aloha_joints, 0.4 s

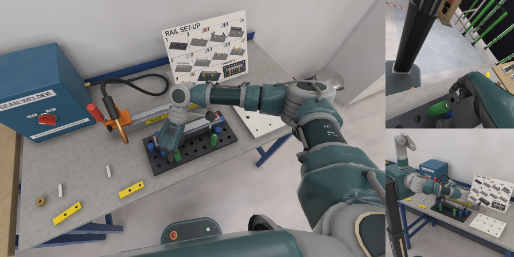R joints 65 30 -91 94 105 -73 -87, 387 10 101, 0 0 -100, -82 58 0, 39, tips 15 11 126, 15 85 127, 7 43 74, -10 41 65, -22 40 58. Torso joints 846. Base. Head -9 59. Camera 121 -13 701, 50 -7 -86, -15 -99 0
[1.143, 0.516, -1.595, 1.637, 1.834, -1.281, -1.524, 0.40, 0.015, 0.011, 0.126, 0.015, 0.085, 0.127, 0.007, 0.043, 0.074, -0.010, 0.041, 0.065, -0.022, 0.040, 0.058, 0.846, 0.000, 0.000, 0.000, -0.150, 1.035]

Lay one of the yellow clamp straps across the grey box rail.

[1.143, 0.516, -1.595, 1.637, 1.834, -1.281, -1.524, 0.75, 0.016, -0.012, 0.123, 0.016, 0.105, 0.124, 0.007, 0.043, 0.074, -0.010, 0.040, 0.066, -0.021, 0.039, 0.060, 0.846, 0.000, 0.000, 0.000, -0.150, 1.034]
